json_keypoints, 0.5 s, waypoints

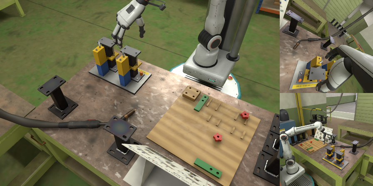R 515 -288 294, -7 -11 -99, 90 -44 -1, 112, tips 21 0 177, 34 133 178, 9 133 178, -14 57 94, -31 55 85. Base. Camera 1283 312 981, -53 -39 -76, -54 84 -5
{"arm": {"points": [522.9, -274.4, 412.5, 455.3, -258.7, 294.4, 573.8, -317.0, 292.6], "thumb": [21.1, -0.1, 176.7], "index": [33.9, 133.4, 178.1], "middle": [9.1, 133.1, 177.9], "ring": [-14.0, 57.0, 94.0], "little": [-30.5, 55.4, 84.9]}, "base": [0.0, 0.0, 0.000]}

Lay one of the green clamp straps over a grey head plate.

{"arm": {"points": [520.8, -160.0, 373.7, 452.7, -179.3, 256.4, 583.9, -161.8, 252.1], "thumb": [21.2, 0.2, 176.5], "index": [33.9, 132.7, 178.1], "middle": [9.2, 132.9, 177.9], "ring": [-14.1, 57.1, 94.4], "little": [-30.3, 55.4, 84.4]}, "base": [0.0, -0.1, 0.000]}
